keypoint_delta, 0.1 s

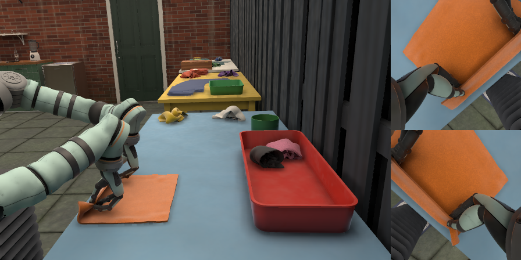R -267 397 709, -73 68 4, 68 74 -3, 1, tips 12 29 104, 17 42 105, 4 43 104. L -259 398 872, -73 68 3, -68 -73 3, 0, tips 12 -31 106, 17 -43 106, 4 -40 106. Base. Camera 425, -1 29 96, 100 4 0

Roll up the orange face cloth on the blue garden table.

R505506500498495500491490500t502512496i500492497m500498499 L506507500493490500491491500t502483495i500512495m500505497 B500500500
